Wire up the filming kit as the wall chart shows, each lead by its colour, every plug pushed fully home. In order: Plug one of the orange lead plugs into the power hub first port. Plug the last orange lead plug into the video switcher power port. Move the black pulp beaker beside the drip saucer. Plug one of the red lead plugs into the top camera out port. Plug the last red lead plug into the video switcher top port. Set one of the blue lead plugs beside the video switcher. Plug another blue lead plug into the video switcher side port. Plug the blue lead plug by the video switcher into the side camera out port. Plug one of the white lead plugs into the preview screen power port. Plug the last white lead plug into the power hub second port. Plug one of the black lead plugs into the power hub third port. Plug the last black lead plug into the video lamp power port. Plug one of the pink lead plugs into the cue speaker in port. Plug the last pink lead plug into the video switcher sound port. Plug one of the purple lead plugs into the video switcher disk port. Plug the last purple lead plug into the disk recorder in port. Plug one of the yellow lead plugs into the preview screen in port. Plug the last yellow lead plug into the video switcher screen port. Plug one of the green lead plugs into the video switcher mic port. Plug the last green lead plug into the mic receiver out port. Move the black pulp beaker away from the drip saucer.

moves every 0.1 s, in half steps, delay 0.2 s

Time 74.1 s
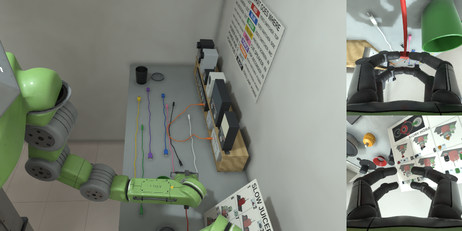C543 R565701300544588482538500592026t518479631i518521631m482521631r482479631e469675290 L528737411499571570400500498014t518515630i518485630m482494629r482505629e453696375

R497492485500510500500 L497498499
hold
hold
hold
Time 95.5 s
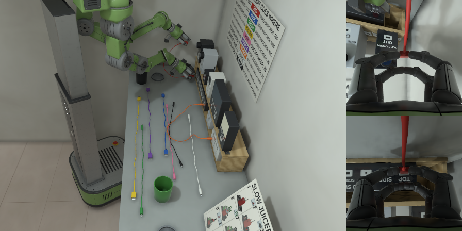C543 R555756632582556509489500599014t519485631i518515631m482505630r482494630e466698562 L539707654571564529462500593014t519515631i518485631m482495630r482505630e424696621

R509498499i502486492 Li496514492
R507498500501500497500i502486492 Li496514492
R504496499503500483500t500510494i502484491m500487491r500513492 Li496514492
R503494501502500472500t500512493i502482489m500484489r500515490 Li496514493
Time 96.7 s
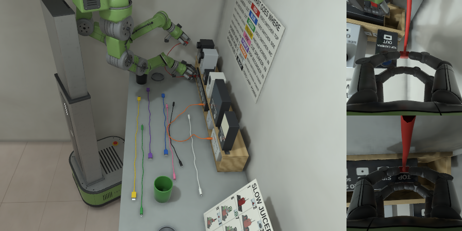C543 R558755632589544511489498599014t519485630i518516630m482505630r482495629e466701563 L539707654571564529462500593014t518515631i518485631m482495630r482505630e425696621

Ri502472481 Li496514492
R507496500499500498500i502472481 Li496514492
R510496500i502472481 Li496514493
R513496501499500498500i502472481 Li496514493
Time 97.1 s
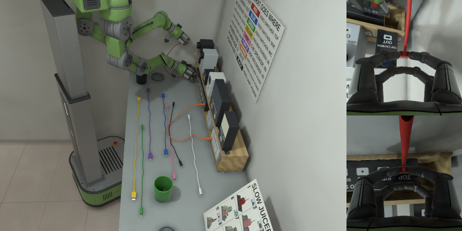C543 R558755632589544511489498599014t518485630i518516630m482505630r482495629e466701563 L539707654571564529462500593014t518515631i518485631m482495630r482505630e425696621

R514496503499500498500i502472481 Li496514493
R516496501499500498500i501473482 Li496514492
R518496502i501473482 Li496514492
R520496501i501473482 Li496514492
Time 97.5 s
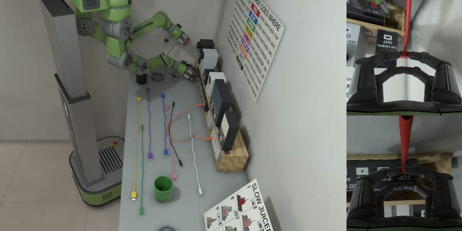C543 R558755632589544510489500599014t518485630i518516630m482505630r482495629e466701564 L538706654571564529462500593014t518515631i518485631m482495630r482505630e425696621

R520496501 Li496514493
R518496502 Li496514493
Li496514492
Li496514492
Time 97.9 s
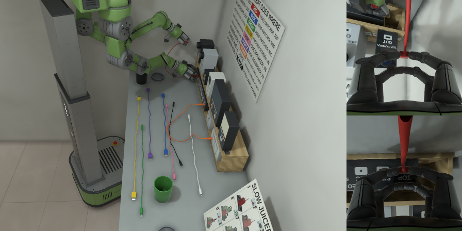C543 R559755633589544510489500599014t518485630i518516630m482505630r482495629e467700564 L538707654571564529462500593014t518515631i518485631m482495630r482505630e425696621

Li496514493
Li496514493
Li496514492
Rt501514492i500478488m500481486r500519486 Li496514492
R504496499t500505498i500492497m500492496r500507496 Li496514492
R499496498t500499500i500499500m500500501r500500501 Li496514493
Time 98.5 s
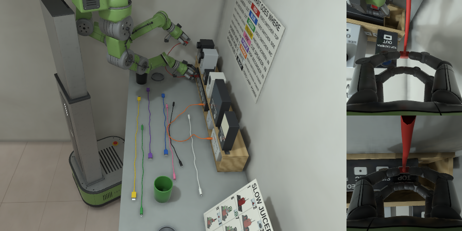C543 R560755633589544510489500599014t518485630i518516630m482505630r482495629e467700564 L539707654571564529462500593014t518515631i518485631m482495630r482505630e425696621

R499498498i500501500m500501500r500499500 Li496514493
Rt500498500i500502500m500502499r500499499 Li496514492
Rt500498500i500502500m500502499r500498499 Li496514492
Rt500497500i500503500m500502499r500498499 Li496514492
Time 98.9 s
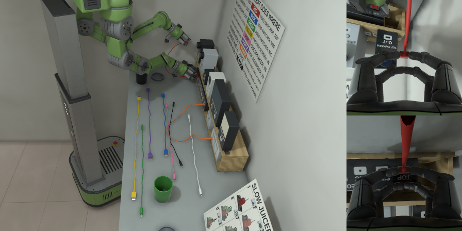C543 R560755633589544510489500599017t518483630i518517630m482506631r482493630e467700564 L539707654571564529462500593014t518515631i518485631m482495630r482505630e425696621

Rr500498500 Li496514493
Rt499500500i500501500m500503500r500497500 Li496514493
Rt500502500i500499500m500508501r500493501 Li496514492
Ri500497501m500508501 Li496514492
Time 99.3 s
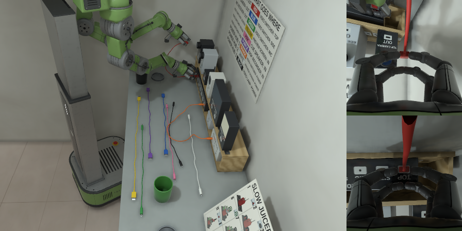C543 R560755633589543510489500599023t518481630i518520630m482508630r482491630e467700564 L539707654571564529462500593014t518515631i518485631m482495630r482505630e425696621

R496498498t501502501r500495501 Li496514492
R488492496i500498500 Li496514493
R478482493498502501500 Li496514493
R463470482499506506500 Li496514492
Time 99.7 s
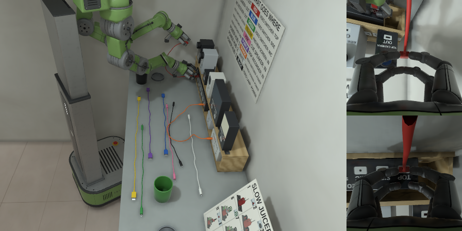C543 R559755633589544510489500599019t518483630i518518631m482516631r482484630e467701564 L539707654571564529462500593014t518515631i518485631m482495630r482505630e424696621

R450462469499512513500 Li496514492
R448462453499518520500 Li496514492
R453464442500522524500 Li496514493
R463472438499524527500 Li496514493
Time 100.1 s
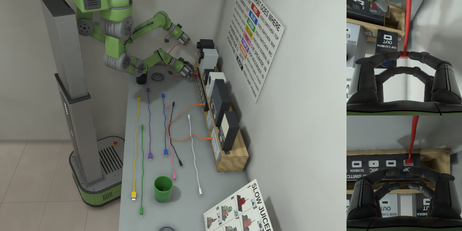C543 R551749628587549505494500600017t518483631i518517631m482517631r482484631e462701559 L539707654571564529462500593014t518515631i518485631m482495630r482505630e424696621

R470478438500524529500 Li496514492
R477484438502524528500 Li496514492
R480486439502526528500 L499500498i496514492
R482488438504526527500 L497508495502504499500i496514493
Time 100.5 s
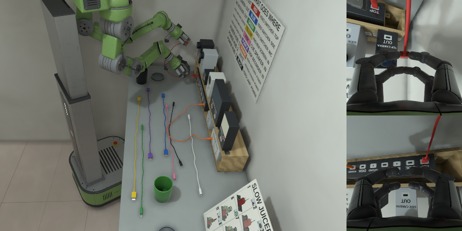C543 R543744615575565493510500600017t518483631i518517631m482517631r482484631e459698552 L539707654571564529462500593014t518515631i518485631m482495630r482505630e424696621

R482488438506526527500 L495522489501510497500i496514493
R484490438506524527500 L492544481501518494500i496514492
R487490441505522525500 L495566475502524492500i495514492
R489494452505520521500 L505578472503530491500t500491495i496515492m500513492r500487492
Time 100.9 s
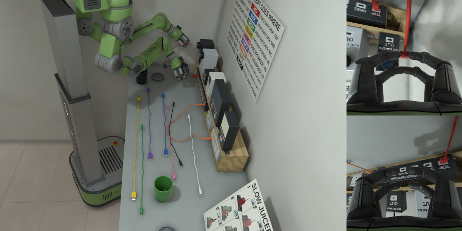C543 R539742602559579484527499596017t518483631i518517631m482517631r482484631e459695548 L539710652573563526467500594014t518515631i518485631m482495630r482505630e423697621

R491496462504516517500 L517580472503530491500i496515492
R494498473503512512500 L530562480502524492500t500489494i496518490m500515490r500485490
R496498483503508508500 L538540488500516493500t500487492i496520488m500517488r500483488
R498498489 L534518494499510496500t500486491i496522486m500520485r500481486
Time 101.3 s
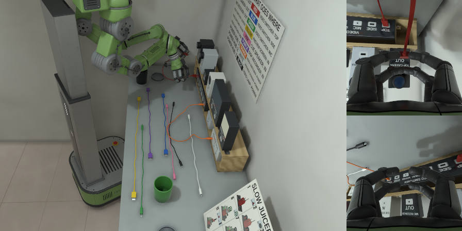C543 R536741592545587481539500592017t518483631i518517631m482517631r482484631e459692545 L542727646581558510488499599014t518515631i518485631m482495630r482505630e418703621

L524506496t500484490i496524484m500522483r500479484
L511498498t500485491i496524485m500521485r500479485
Lt500489494i496518490m500516490r500484490
Lt500492496i495514493m500511493r500489494
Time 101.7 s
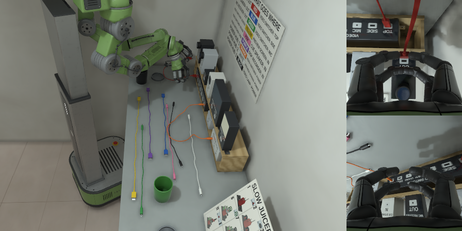C543 R536741591543588480541500591017t518483631i518517631m482517631r482484631e459692545 L548730645582557506492500600014t518515630i518485631m482495630r482505630e422703622

Li495514492r500489493
L500498500t500492495i495514492
R500500500 Li495514492
Li495514492
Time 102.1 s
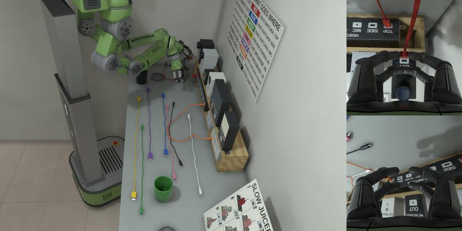C543 R536741591543588480541500591017t518483631i518517631m482517631r482484631e459692545 L548730645582557506492500600014t518515631i518485631m482495630r482505630e422702622

Li495514493
Lt500491495i495514492m500512492
L503494501i495515492r500488492
L510490500i495515492
L520488501i495515492
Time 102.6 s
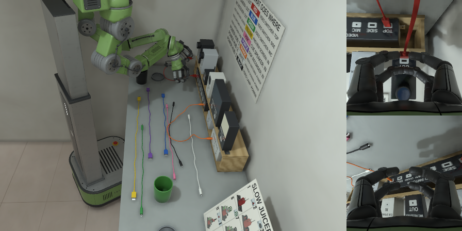C543 R536741591543588480541500591017t518483631i518517631m482517631r482484631e459692545 L548730645582557506492500600014t518515630i518485631m482495630r482505630e423702622

L524490503500498500500i495515492
L521492503i495515492
L512496499i495515492
L504498499499500498500i495515492
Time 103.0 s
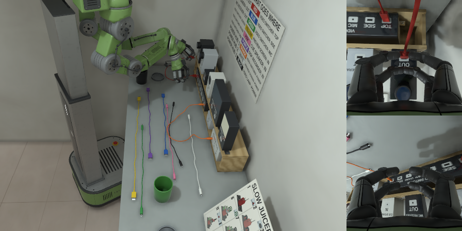C543 R536741591543588480541500591017t518483631i518517631m482517631r482484631e459692545 L552728646582556507492500600014t518515630i518485631m482495630r482505630e426701623

Li495515492
Li495515492
L497496499i495515492
Li495515492
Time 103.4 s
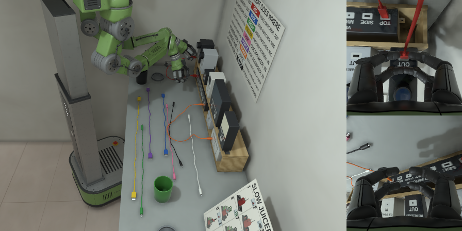C543 R536741591543588480541500591017t518483631i518517631m482517631r482484631e459692545 L554728646583556507492501600014t518515630i518485631m482495630r482505630e428700623

Li495515492
Li495515492
L502500499i495515492
L506500498497500499500i495515492
L507500500i495515492
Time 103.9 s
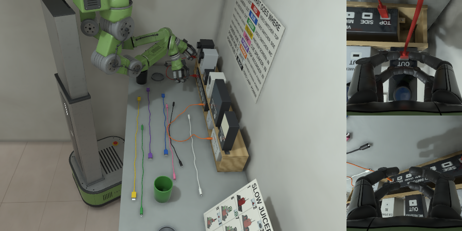C543 R536741591543588480541500591017t518483631i518517631m482517631r482484631e459692545 L554728646583556507492501600014t518515630i518485631m482495630r482505630e428700623

L507500500i495515492
L507498500i495515492
L507496500501500497500i495515492
L504496499501500484500t501490495i495516491m500514491r500486491
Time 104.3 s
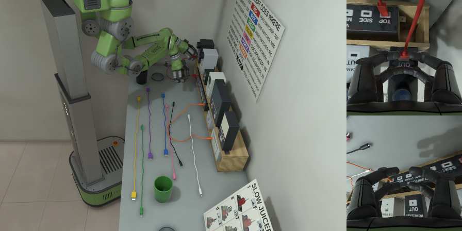C543 R536741591543588480541500591017t518483631i518517631m482517631r482484631e459692545 L556728646583556506492502600014t518515630i518485631m482495630r482505630e430700624

L503494501502500472500t501488493i495519489m500516488r500484489
L503494501501500477500t500487492i495521487m500519486r500482487
L506494501t499485492i495524485m500521484r500479485
Lt499483490i495526482m500523481r500477482
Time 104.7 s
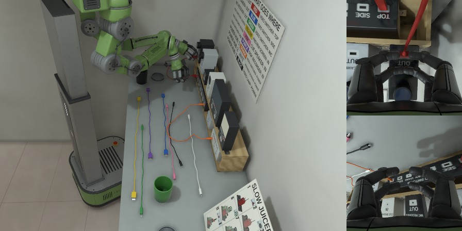C543 R536741591543588480541500591017t518483631i518517631m482517631r482484631e459692545 L557727646589546506492502600014t519515630i518484631m482495630r482505630e427702623

Lt500482488i496528480m500525479r500475479
Li496528480
Li496528480r500476480
L506496501t499482489i496528481
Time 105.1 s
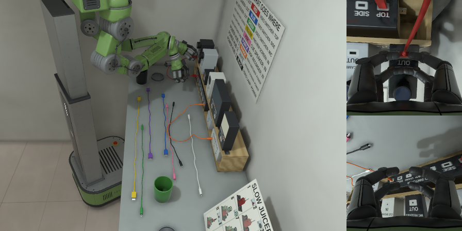C543 R536741591543588480541500591017t518483631i518517631m482517631r482484631e459692545 L557727646589545506492502600014t519515630i518484630m482495630r482505630e426703623

Li496528481
Li496528480
L506496501501500497500i496528480
L507496500i496528481
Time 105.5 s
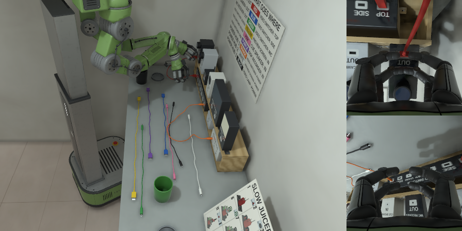C543 R536741591543588480541500591017t518483631i518517631m482517631r482484631e459692545 L557727646589545506492502600014t519515630i518484630m482495630r482505630e426703623

Li496528481
L511494502i496528481
L514494503502498499500i496528480
L514494503i496528481
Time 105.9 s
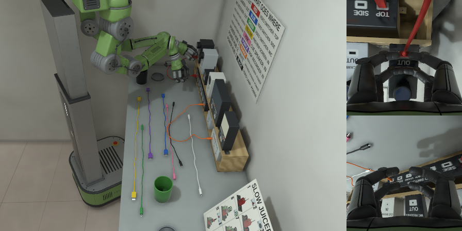C543 R536741591543588480541500591017t518483631i518517631m482517631r482484631e459692545 L557727646589544506492502600014t519515630i518484630m482495630r482505630e426703623

L517494503i496528481
L518494502501500497500i496528481
hold
hold
